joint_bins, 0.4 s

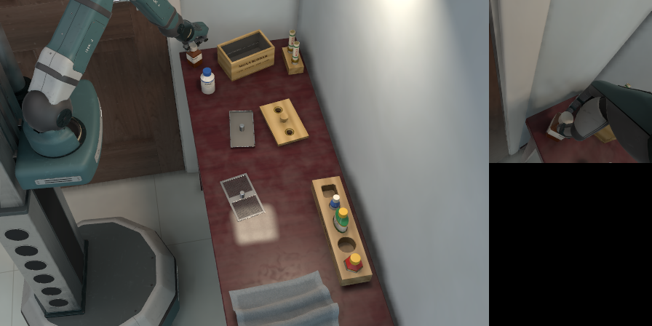R joints -51 46 105 -11 23, 417 483 860, -13 20 -97, 84 55 0, 13, tips 15 25 125, 15 63 126, 6 44 74. Torso joints 661. Base. Camera 429 -1009 2255, 6 58 -81, 99 -10 0

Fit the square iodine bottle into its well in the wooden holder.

124 128 118 145 58 0 128 129 128 128 128 128 128 128 125 128 128 128 128
